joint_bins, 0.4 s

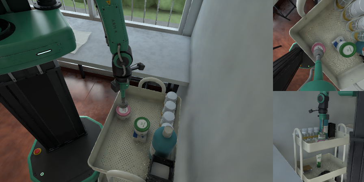R joints -66 42 38 91 0 10 145, 207 327 795, 0 0 -100, 98 19 0, 40. Torso joints 819. Camera 596 127 1388, -54 38 -75, 52 85 5

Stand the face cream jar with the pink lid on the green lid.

127 138 129 120 128 125 128 255 128
